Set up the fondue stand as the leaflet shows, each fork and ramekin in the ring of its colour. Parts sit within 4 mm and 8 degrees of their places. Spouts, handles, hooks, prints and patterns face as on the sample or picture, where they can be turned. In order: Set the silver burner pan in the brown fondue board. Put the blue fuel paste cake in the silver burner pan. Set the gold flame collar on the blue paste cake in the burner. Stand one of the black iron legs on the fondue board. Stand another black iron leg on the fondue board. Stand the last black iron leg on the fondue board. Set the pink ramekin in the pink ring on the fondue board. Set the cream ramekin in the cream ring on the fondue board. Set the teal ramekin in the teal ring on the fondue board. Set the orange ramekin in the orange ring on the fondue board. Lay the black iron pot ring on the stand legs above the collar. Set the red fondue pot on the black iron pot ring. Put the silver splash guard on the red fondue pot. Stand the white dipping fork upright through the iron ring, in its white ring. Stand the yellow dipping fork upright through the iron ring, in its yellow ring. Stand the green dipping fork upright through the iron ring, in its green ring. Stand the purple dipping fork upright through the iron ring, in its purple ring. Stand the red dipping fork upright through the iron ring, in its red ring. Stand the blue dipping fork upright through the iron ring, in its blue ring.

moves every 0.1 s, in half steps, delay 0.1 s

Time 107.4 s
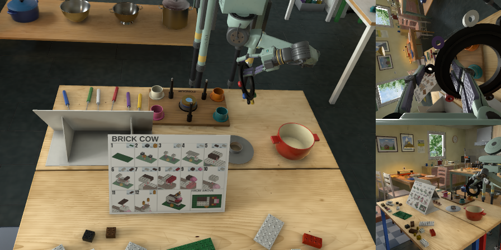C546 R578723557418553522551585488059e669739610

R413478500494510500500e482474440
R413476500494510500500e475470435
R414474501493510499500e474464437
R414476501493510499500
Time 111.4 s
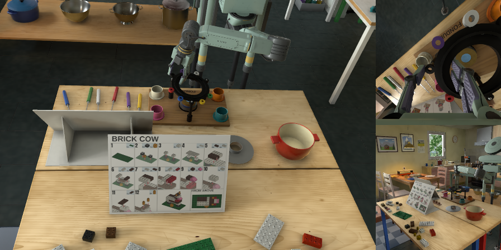C546 R509749564484598507585517450059e609696555

hold
hold
R500494500498500494500
R500498500497500493500
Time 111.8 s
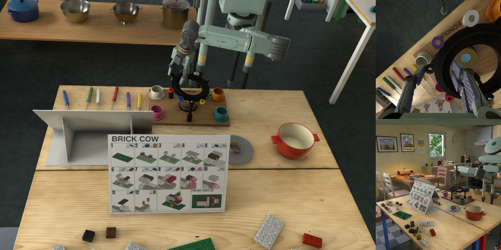C546 R509749564484598507585517449059e609696555

R496504502495500489500e479500491
R496506502493500488500
R496506502493500488500e478508488
R500504500495500489500
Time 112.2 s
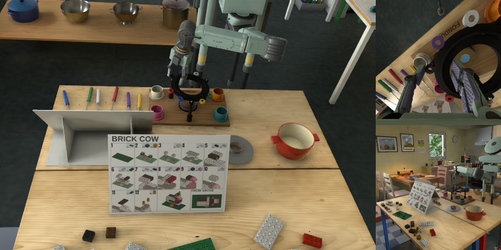C546 R508751564489599505585512449059e605696554

R501504502496500491500
R498504501495500489500
R498504501495500489500
R500506500495500489500
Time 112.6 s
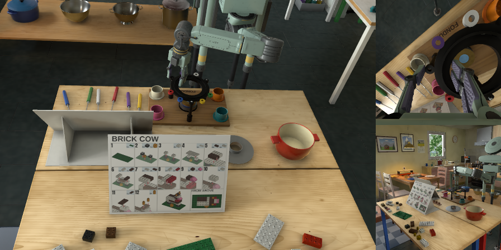C546 R508753564495600503586506449059e602697553

R501506502495500489500
R501504502496500491500
R498502501497500493500
R500502500
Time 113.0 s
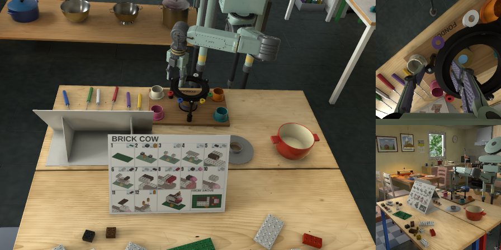C546 R508755564500600500586500449059e597695553

hold
hold
hold
R503490501502500504500
R504482500505500511500
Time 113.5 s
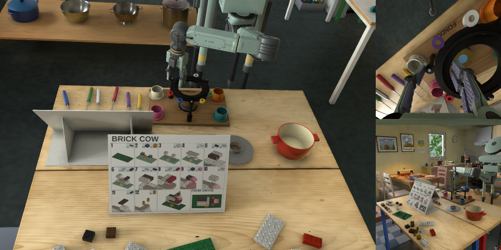C546 R508755564500600500586500449059e598696553

R504476498506500515500
R502478499505500513500
R502482499505500511500
R502482499504500509500
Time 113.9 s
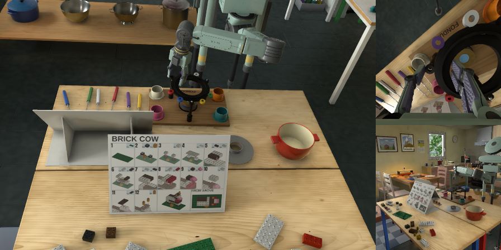C546 R508752564490599504585510449059e604698553

hold
hold
hold
R498502501498500494500
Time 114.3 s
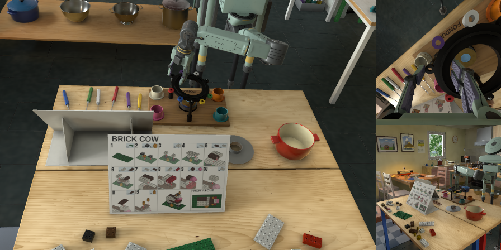C546 R509750564485599506585516449059e607700553

R498506501496500491500
R496508502496500491500
R498506501499500492500
R498506501499500492500
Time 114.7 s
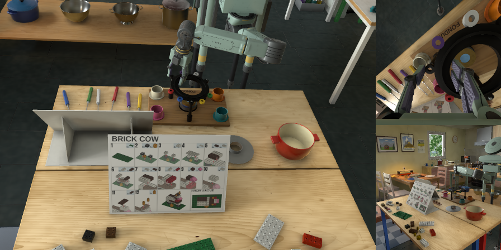C546 R508751564490599505585511449059e604699553

R498506501499500492500
R498506501499500492500
R501510502499500492500
R501510502500500494500
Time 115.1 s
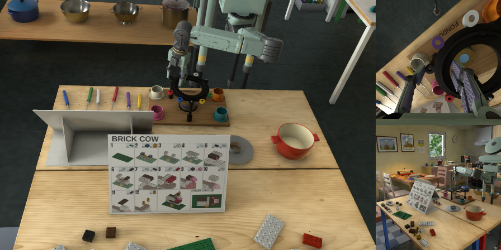C546 R508753564495600502586506449059e601697553

R499510503500500494500
R498508501
R498508501503500497500
hold
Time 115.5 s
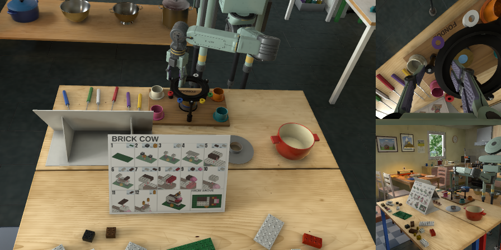C546 R508755565500600500586500449059e597696553

hold
R501508502503500501516
hold
R500506500
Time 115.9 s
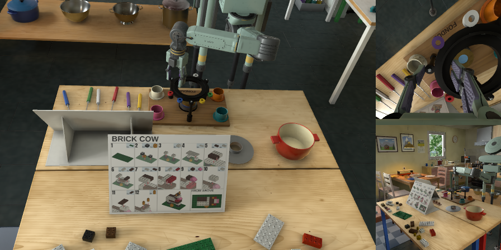C546 R508755565500600501586501449060e597696552

hold
hold
hold
R502496499
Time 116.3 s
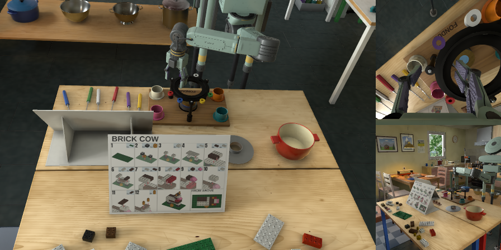C546 R507756565500600502586501449075e597697552

R502478499500498500500
R504458498500494500500e503498501
R517442489500486500500e514502503
R534434477500478500500e532492510
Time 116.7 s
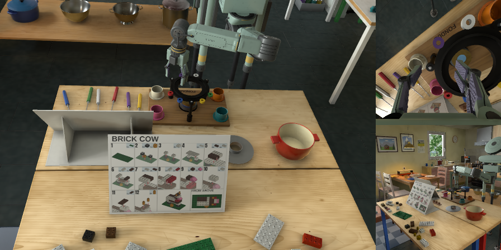C546 R509749564499600502588501453075e599696553

R560444462500472500500e558486519
R578464452500472500500
R589486443499470498500
R593498442499470498500
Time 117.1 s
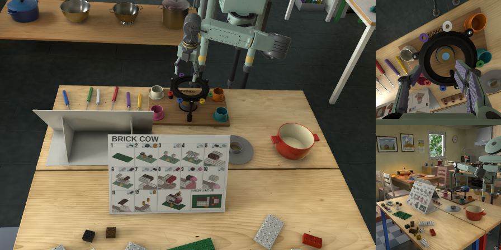C546 R521740556499600501595502469075e609695556

R595504441499468498500
R595504441500470500500
R593504442499470498500e569504541
R591506442499470498500e561490546
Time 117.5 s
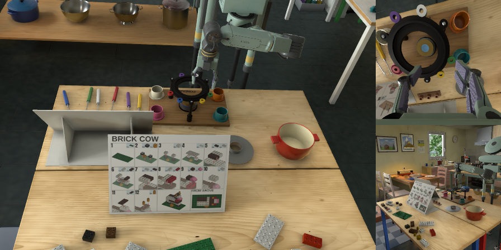C546 R543741542499600501600501494075e630697565

R591506442499470498500
R591504442499470498500
R594504439499470498500
R591506442500470500500
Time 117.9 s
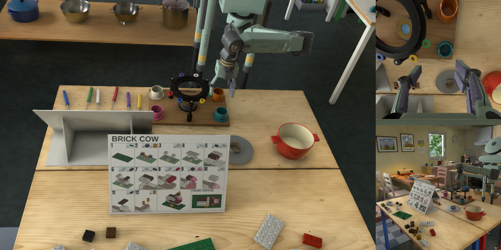C546 R562742530499600501599501515075e640698573

R593506442500470500500
R595504441499468498500
R593504442499470498500
R591504442499470498500
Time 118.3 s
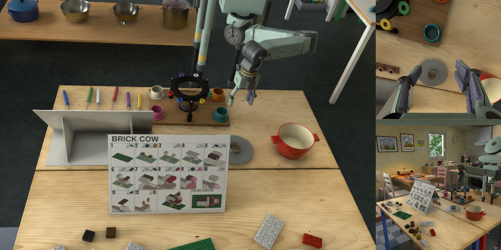C546 R579743519499600501594501534075e645699577

R591506442499470498500
R592506440497470499500
R592504440497470499500
R591504442499470498500
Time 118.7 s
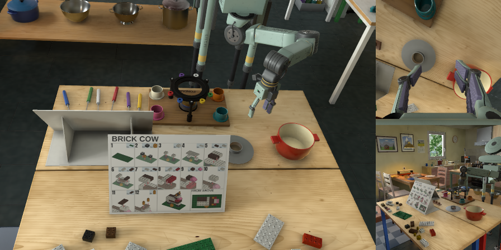C546 R598744507499600500585501553075e648701580

R593506442499468498500
R593508442499468498500
R590514441499470498500
R585524443499470498500
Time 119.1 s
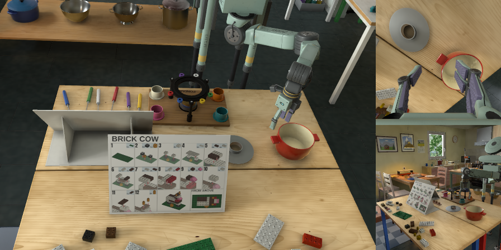C546 R620746494499600501569500573075e647703577

R573542452497472499500
R554556464497476499500
R532562478497480499500
R512556488499484498500
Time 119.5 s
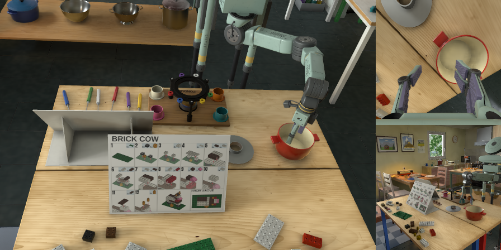C546 R632755486499600500556500583075e646707575

R502534495
R497512499
R498500501498500501500
hold
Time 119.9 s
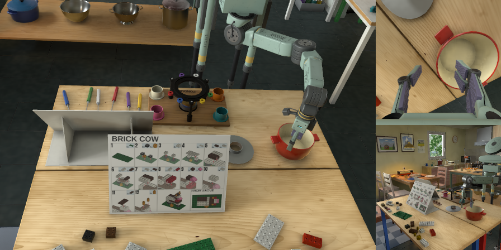C546 R632761485500600500551500586075e646710574

hold
R499520498500500500460
R499538498500500500460
R500550500500500500460
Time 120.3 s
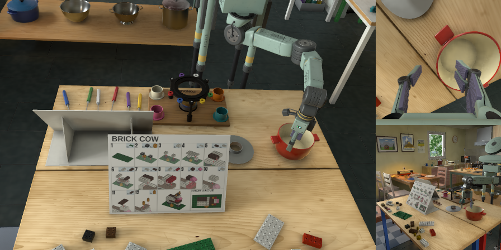C546 R632763485499600500551500586074e647711574

R501548502499500498460
R498544501500500500466
R498536501
R500520500500500500500
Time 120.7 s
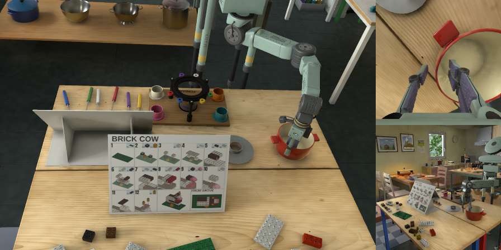C546 R632772485500600500551500586042e648716575

R500508500
hold
hold
R500500500500500500470
hold
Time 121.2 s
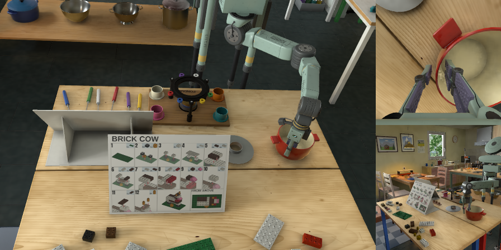C546 R632774485500600500551500586030e648717574

hold
hold
hold
hold
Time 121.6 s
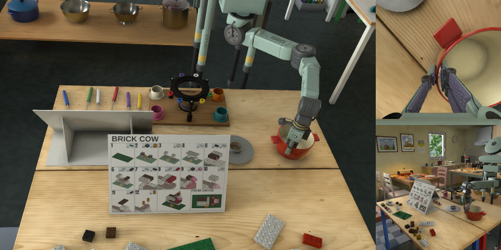C546 R632774485500600500551500586009e648717575

hold
hold
R500490500
R500474500
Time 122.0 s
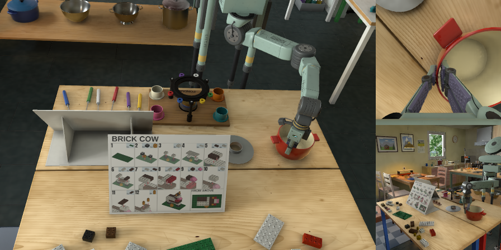C546 R632774485500600500551500586009e648717574

R493450505
R482432510
R466426517503502497500
R451426523
